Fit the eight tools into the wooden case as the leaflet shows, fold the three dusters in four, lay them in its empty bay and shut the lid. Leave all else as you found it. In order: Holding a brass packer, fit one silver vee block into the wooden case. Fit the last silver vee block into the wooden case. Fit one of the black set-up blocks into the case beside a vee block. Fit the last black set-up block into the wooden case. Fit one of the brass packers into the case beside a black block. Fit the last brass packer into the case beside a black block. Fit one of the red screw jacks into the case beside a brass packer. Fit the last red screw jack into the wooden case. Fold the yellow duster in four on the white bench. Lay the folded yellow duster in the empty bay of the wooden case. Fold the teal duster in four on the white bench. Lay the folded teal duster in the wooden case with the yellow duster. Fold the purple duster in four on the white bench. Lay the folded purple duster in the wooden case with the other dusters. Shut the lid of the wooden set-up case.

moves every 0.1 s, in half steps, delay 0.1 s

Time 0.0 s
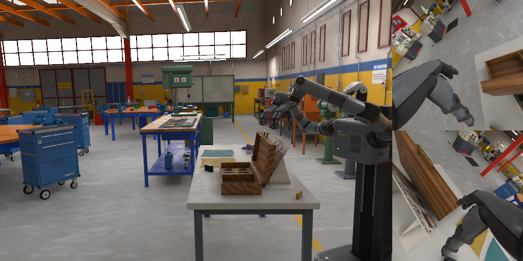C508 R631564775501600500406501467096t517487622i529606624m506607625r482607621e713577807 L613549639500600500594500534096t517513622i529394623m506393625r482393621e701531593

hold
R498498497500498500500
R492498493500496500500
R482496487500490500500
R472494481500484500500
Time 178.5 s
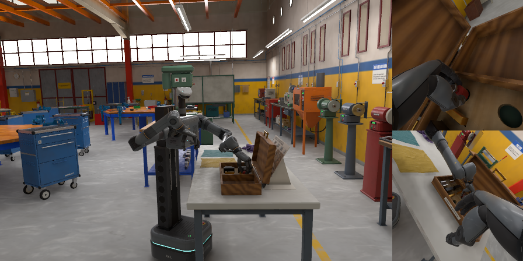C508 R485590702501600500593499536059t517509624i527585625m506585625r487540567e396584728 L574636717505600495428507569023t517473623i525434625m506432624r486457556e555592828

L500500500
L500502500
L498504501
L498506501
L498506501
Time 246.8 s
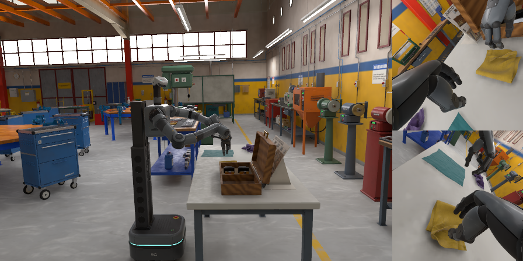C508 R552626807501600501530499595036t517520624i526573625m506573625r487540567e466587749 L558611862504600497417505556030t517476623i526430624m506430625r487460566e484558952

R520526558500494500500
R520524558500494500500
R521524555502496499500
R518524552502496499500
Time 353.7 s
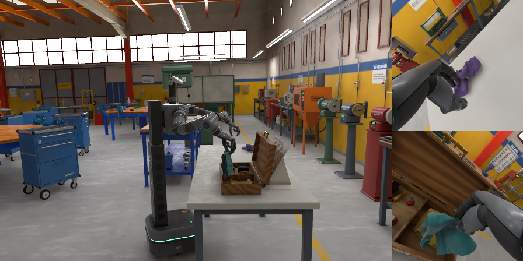C508 R545594680508600499598491484000t515539624i524553626m506553625r486543556e467567752 L592613956505600498405505532040t517481624i526425625m506425625r487460567e482550990

hold
hold
R498506501e497506500 L500506500e500506500
R498520501e497520500 L500522500e500520500
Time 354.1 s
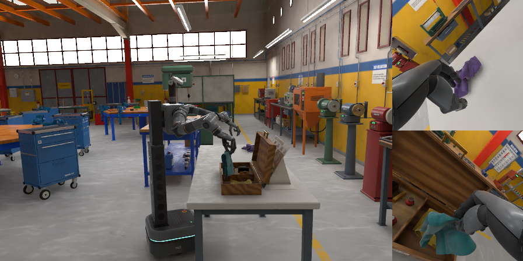C508 R545595680509600499598491483000t515539624i524553626m506553625r486543556e467567752 L592614956505600498405505532040t517481624i526425625m506425625r487460567e482550990

R500538500e500536500 L500538500e500536500
R500546500e500544500 L500546500e500544500
R500546500e500544500 L500546500e500544500
R500536500e500540500 L500538500e498540501
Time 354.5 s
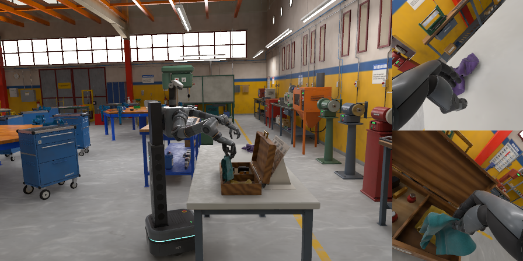C508 R545603680508600499598491483000t515539624i524553626m506553625r486543556e466573752 L592622956505600498405505532040t517481624i526425625m506425625r487460567e482556990

R500520500e502528499 L498522501e498528501
Re500510500
hold
hold
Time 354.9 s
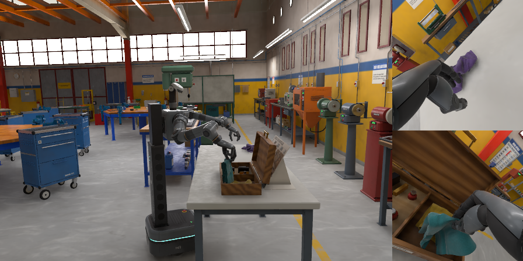C508 R545606680509600499598491483000t515539624i524553626m506553625r486543556e467579752 L592626956505600498405505532040t517481624i526425625m506425625r487460567e482562991

L500502500
hold
hold
hold
hold
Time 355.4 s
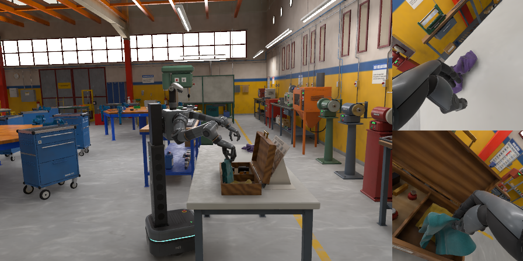C508 R545607680508600499598491483000t515539624i524553626m506553625r486543556e467579752 L592626956505600498405505532040t517481624i526425625m506425625r487460567e482562990

hold
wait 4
R498504501
R496510501
R493516501500498500500
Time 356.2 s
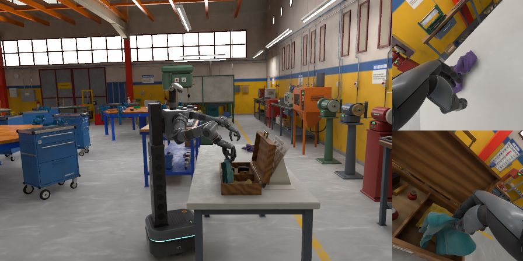C508 R545607680508600499598491483000t515539624i524553626m506553625r486543556e466580752 L592626956505600498405505532040t517481624i526425625m506425625r487460567e482562990

R488520502
R483518501500498500500
R477514500
R476510502
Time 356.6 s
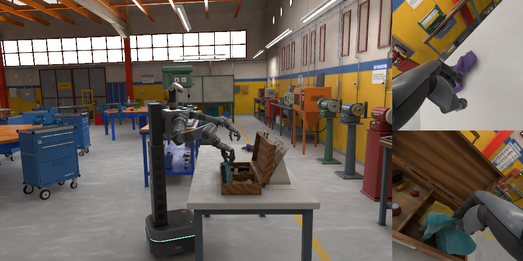C508 R542611680509600499598491485000t515539624i524553626m506553625r486543556e464582753 L592626956505600498405505532040t517481624i526425625m506425625r487460567e482562990

R478512502
R488512502
R500516500
R513516500
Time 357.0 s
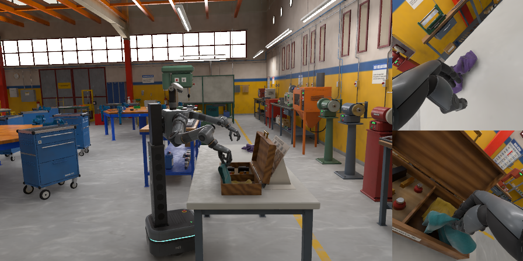C508 R539613680509600499598491485000t515539624i524553626m506553625r486543556e461584753 L592626956505600498405505532040t517481624i526425625m506425625r487460567e482562990

R520516499500500497500
R526512497499502493500
R529510498499502493500
R530512499498502494500
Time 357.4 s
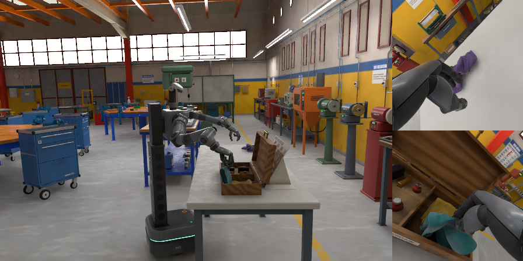C508 R543616680511599499598489485000t515539624i524553626m506553625r486543556e464585754 L592626956505600498405505532040t517481624i526425625m506425625r487460567e482562990

R533512499498502494500
R532514498499502493500
R530514499498502491500
R529516498498502491500
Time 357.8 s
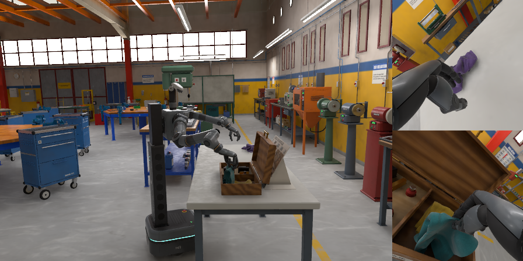C508 R550619679515599498597484483000t515539624i524553626m506553625r486543556e468586754 L592626956505600498405505532040t517481624i526425625m506425625r487460567e482562990

R529518498498502491500
R529518498498500491500
R527520499498500491500
R527516499498502491500
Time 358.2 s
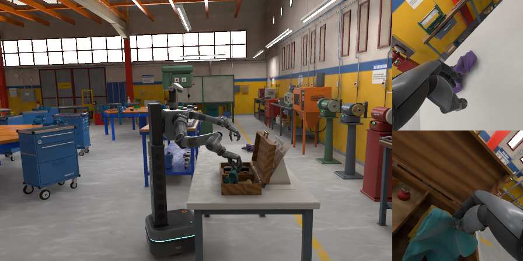C508 R556623679522598496596478483000t515539624i524553626m506553625r486543556e473588755 L592626956505600498405505532040t517481624i526425625m506425625r487460567e482562990

R527518499498502491500
R524520498499502493500
R523522500498502494500
R522520498498502494500
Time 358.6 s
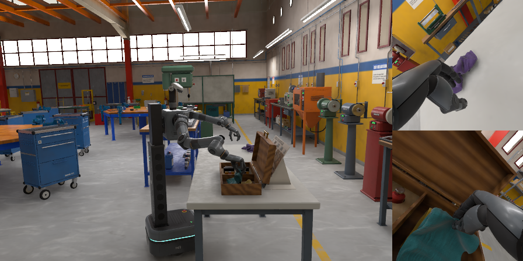C508 R562628679527596495594472482000t515539624i524553626m506553625r486543556e477590756 L592626956505600498405505532040t517481624i526425625m506425625r487460567e482562990

R520522499
R520520499499502496500
R520520499499502496500
R519522498499502496500
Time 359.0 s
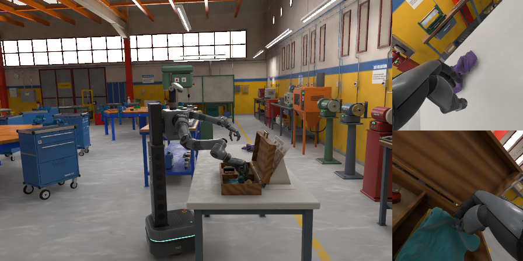C508 R567633678531595494593469481000t515539624i524553625m506553625r486543556e483591758 L592626956505600498405505532040t517481624i526425625m506425625r487460567e482562990

R517520499499500496500
R513516500
R509508498499500498500
hold
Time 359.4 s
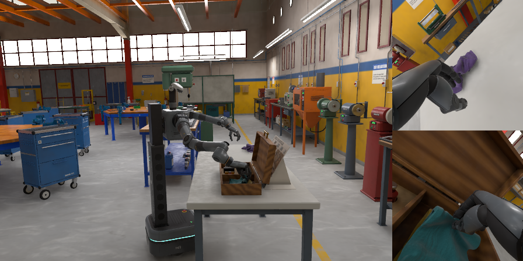C508 R570637678533594494592467481000t515539624i524553625m506553625r486543556e487590758 L592626956505600498405505532040t517481624i526425625m506425625r487460567e482562990

R500500500
hold
hold
R503502500
R507504499500500497500
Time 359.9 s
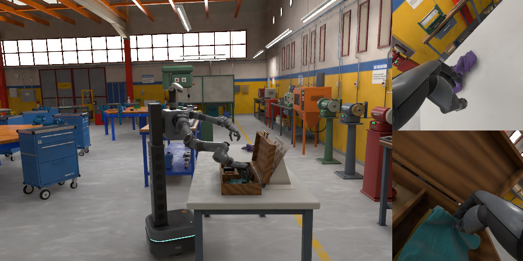C508 R571637678533594493592466481000t515539624i524553625m506553625r486543556e487590759 L592626956505600498405505532040t517481624i526425625m506425625r487460567e482562990

R512504498
R513504497500502497500
R514506499499502496500
R514506499
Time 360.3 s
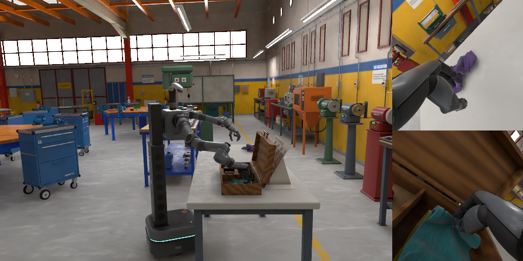C508 R573638678535594493592465481000t515539624i524553625m506553625r486543556e491588759 L592626956505600498405505532040t517481624i526425625m506425625r487460567e482562990

R512504498499500498500
R509502498499500498500
hold
hold
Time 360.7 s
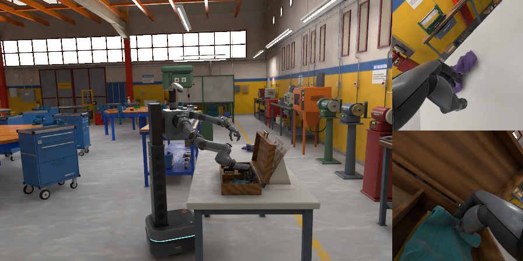C508 R576639678536593492591463481000t515539624i524553625m506553625r486543556e495585759 L592626956505600498405505532040t517481624i526425625m506425625r487460567e482562990

hold
Rt505526489i499486494m500489494r500500501
Rt503512495i500496498m500498497r500499505
Rt502496498i501510500m500509499r500497507
Rt502490500i501514500m500512500r500499506
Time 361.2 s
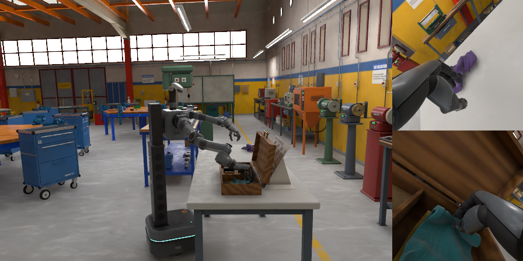C508 R576639678537593492591463481000t515539624i524554626m506554624r487542559e496585759 L592626956505600498405505532040t517481624i526425625m506425625r487460567e482562990

Rt501488500i501513499m500512500r500500506
Rt500491501i501506499m500506501r500500504
Rt500497500i500500499
Rm500499500
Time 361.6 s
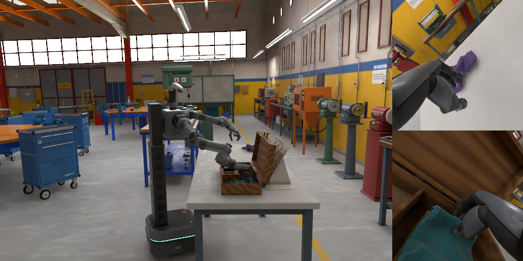C508 R576639678537593492591463481021t517528623i525566624m506566625r487540566e496585759 L592626956505600498405505532040t517481624i526425625m506425625r487460567e482562990

Ri500499500m500499500
hold
hold
R497500500
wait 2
R498498501
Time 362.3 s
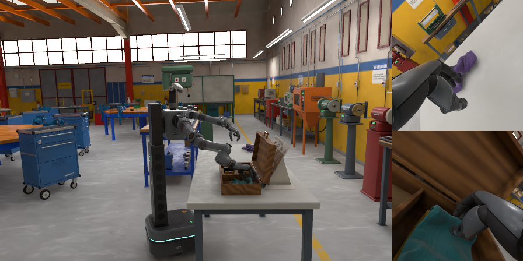C508 R575639677537593492591463481020t517528623i525565624m506565625r487540566e495585759 L592626956505600498405505532040t517481624i526425625m506425625r487460567e482562990

R497494502
R496486501t500497500i500503500m500503500
R494478499
R496470501
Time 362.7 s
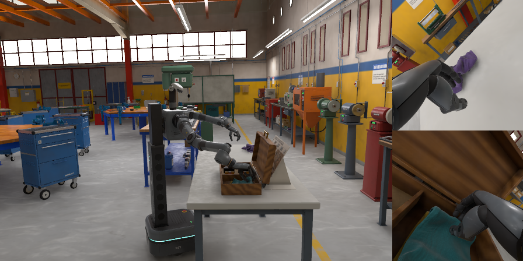C508 R575637677536593492591463481024t517526623i525567624m506567625r487540566e492588759 L592626956505600498405505532040t517481624i526425625m506425625r487460567e482562990

R496466501
R494462502
R494460502500498500500
R492460509501498502500
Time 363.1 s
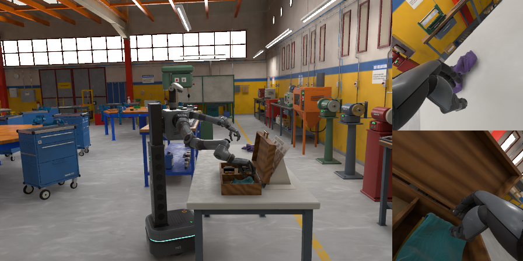C508 R574630678537593492591463481026t517525623i525568624m506568625r487540566e488589758 L592626956505600498405505532040t517481624i526425625m506425625r487460567e482562990

R488460520500498503500
R481466538501494507500e441514496
R474466557502492509500
R469466571502490512500
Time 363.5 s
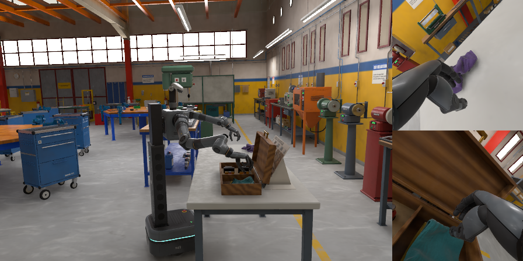C508 R571622683533594493593466484026t517525623i525568624m506568625r487540566e479591757 L592626956505600498405505532040t517481624i526425625m506425625r487460567e482562990

R465468581503488513500
R465470587503488513500
R466470589503488513500
R466470589501488514500
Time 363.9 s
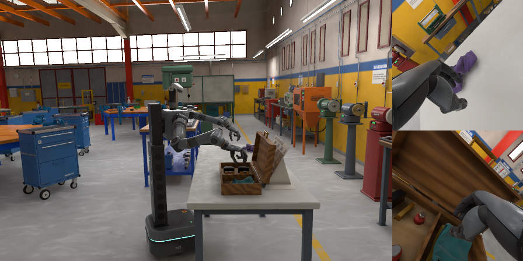C508 R563615701525597496596475490026t517525623i525568624m506568625r487540566e464594758 L592626956505600498405505532040t517481624i526425625m506425625r487460567e482562990

R465470587502488516500
R466472589504486515500
R471474589503486513500
R482480593502486512500t500495500i500505500m500506500
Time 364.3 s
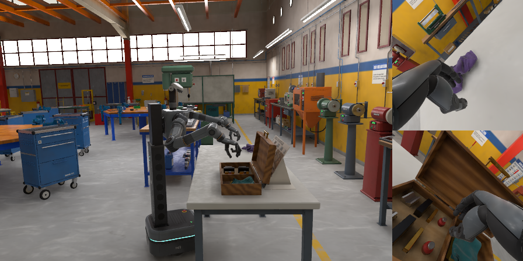C508 R556608720515599499599485499026t517525623i525568624m506568625r487540566e453595759 L592626956505600498405505532040t517481624i526425625m506425625r487460567e482562990

R493486597502486509500t500493500i501507500m500507500e480496503
R504490602501486507500e488496502
R514496604501486504500e496500501
R521500606501486504500
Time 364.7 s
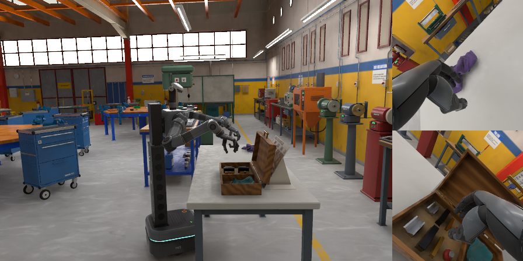C508 R555605741509600500599491508039t517519623i526575624m506575625r487540566e448594760 L592626956505600498405505532040t517481624i526425625m506425625r487460567e482562990

R521500606501486504500
R519500605501486502500
R519500605501486502500
R521500606500486503500
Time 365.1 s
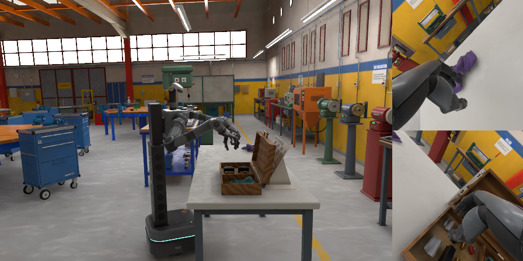C508 R559606764507600501598493519040t517518623i526575624m506575625r487540566e450594760 L592626956505600498405505532040t517481624i526425625m506425625r487460567e482562990

R519500607500486503500
R519500607500486503500
R519500605500486503500
R517498599501488502500
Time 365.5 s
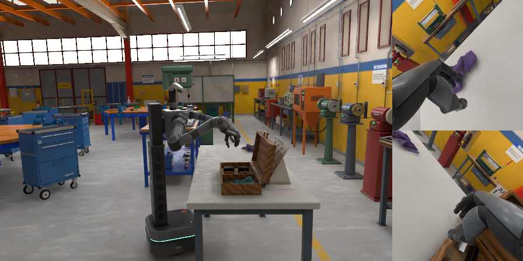C508 R564606787504600501596496529040t517518623i526575624m506575625r487540566e457593758 L592626956505600498405505532040t517481624i526425625m506425625r487460567e482562990

R516498587501490502500
R514500568501492502500
R509500547500494500500
R504500525500496500500
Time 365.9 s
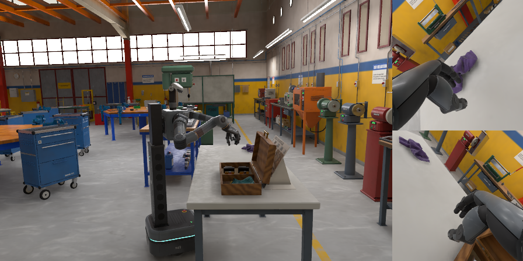C508 R567606804503600501594497535040t517518623i526575624m506575625r487540566e468589755 L592626956505600498405505532040t517481624i526425625m506425625r487460567e482562990

R500500510
hold
hold
hold
L505500503500496500500t500498500i500502500m500502500
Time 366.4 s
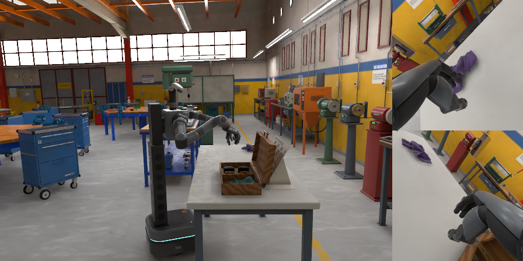C508 R567606807503600501593497536040t517518623i526575624m506575625r487540566e470589755 L592626956505600498405505532040t517481624i526425625m506425625r487460567e482562990

L511502507500492500500
L522504511500486500500
L531504519500480500500
L539504523500474500500
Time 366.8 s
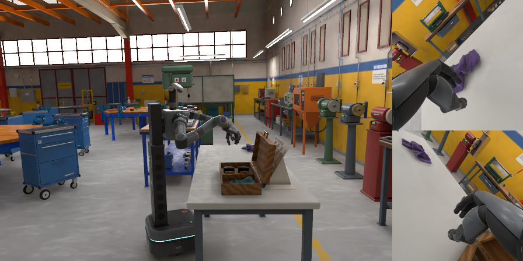C508 R567605807503600501593497536040t517518623i526575624m506575625r487540566e470589755 L594626957505600498404505526036t517479624i526427625m506427625r487460567e483563989

L544506526501470502500
L547506527501470502500
L547506527500470500500
L543508525502472499500
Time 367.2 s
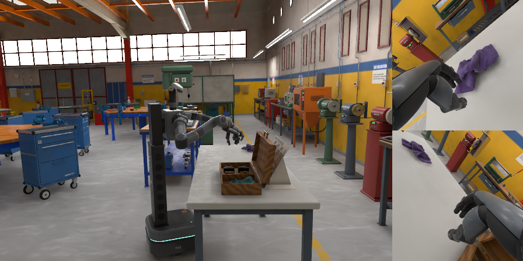C508 R567605807503600501593497536040t517518623i526575624m506575625r487540566e470589755 L603627962504600499400504506036t517479624i526427625m506427625r487460567e490565984

L539510523502476499500
L534516517500482500500
L529520510500488500500
L524524504
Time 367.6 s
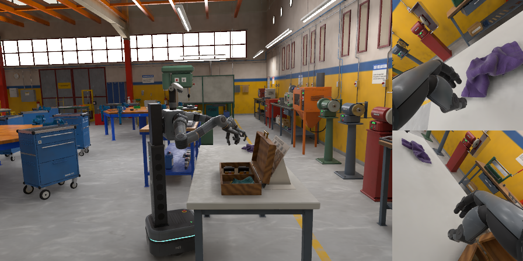C508 R567606807503600501593497536040t517518623i526575624m506575625r487540566e470589755 L612630967503600500401503488036t517479624i526427625m506427625r487460567e497568976

L518524501502498499500
L513524500
L510522500
L507516499
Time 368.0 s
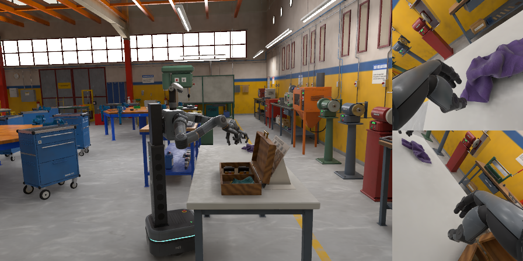C508 R567606807503600501593497536040t517518623i526575624m506575625r487540566e470589755 L616635968504600500401503485036t517479624i526427625m506427625r487460567e501571970

L504510499
hold
hold
L501498502
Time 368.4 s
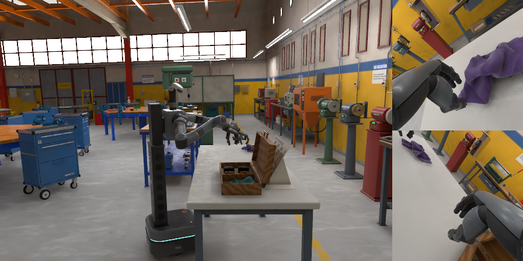C508 R567606807503600501593497536040t517518623i526575624m506575625r487540566e470589755 L617638967504600500401504485036t517479624i526427625m506427625r487460567e502573967

hold
hold
L500504500
L503508500t500499500i500501500m500501500
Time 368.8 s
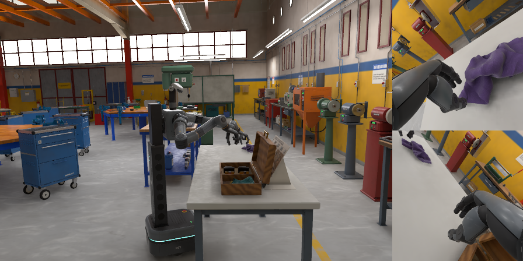C508 R567606807503600501593497536040t517518623i526575624m506575625r487540566e470589755 L617637968504600500401504485036t517479624i526427625m506427625r487460567e503573967

L506514501
L507518499
L508522501
L508522501
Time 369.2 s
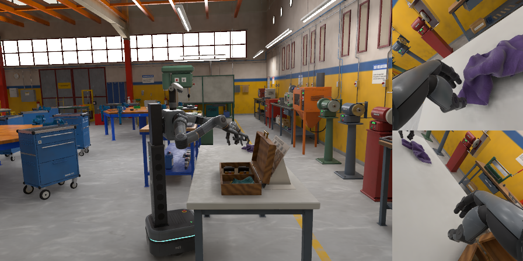C508 R567606807503600501593497536040t517518623i526575624m506575625r487540566e470589755 L619641968504600500401504485034t517479624i526428625m506428625r487460567e504574964

L506520501
L503518500
L501516502
L501514502
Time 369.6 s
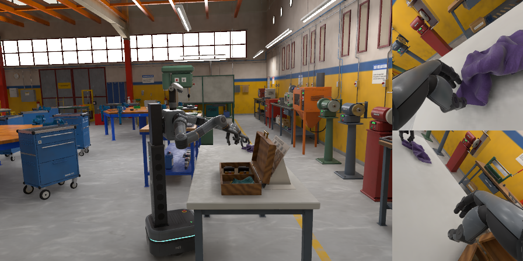C508 R567606807503600501593497536040t517518623i526575624m506575625r487540566e470589755 L620646968504600500401504485034t517478624i526428625m506428625r487460567e507577957

L501512502
L499510498
hold
hold
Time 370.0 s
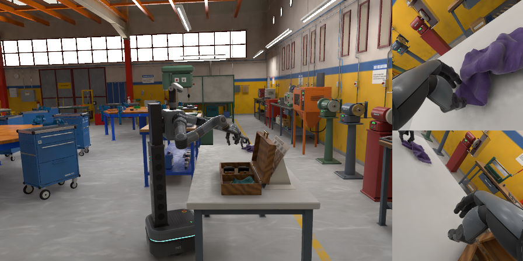C508 R567606806503600501593497536040t517518623i526575624m506575625r487540566e470589755 L620647968504600500401504485034t517478624i526428625m506428625r487460567e507578955

hold
L501502502
hold
hold
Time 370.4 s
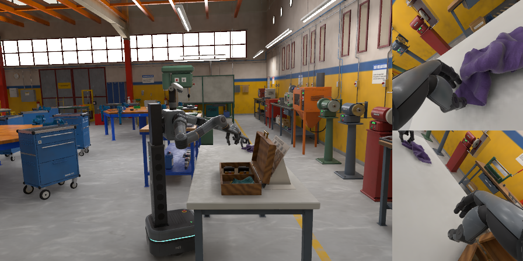C508 R567606806503600501593497536040t517518623i526575624m506575625r487540566e470589755 L620647968504600500401504485034t517478624i526428625m506428625r487460567e507578954

L500504500t500501500
L500506500
hold
hold
Lt500498500i500502500m500502500
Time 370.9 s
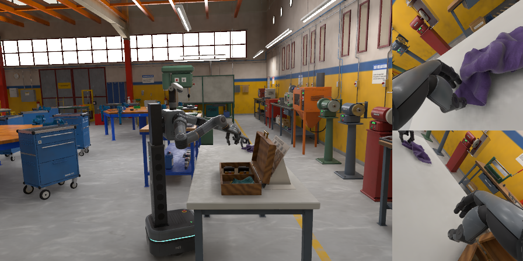C508 R567605806503600501593497536040t517518623i526575624m506575625r487540566e470589755 L620647968504600500401504485034t517478623i526428625m506428625r487460567e508578954

L503506500t501491499i500505500m500505499r500499499
Lt502481496i499509498m500509497r500500497
L503504500t502474493i499513497m500512496
L502504499t502479493i499512497m500511497r500500497e507492489
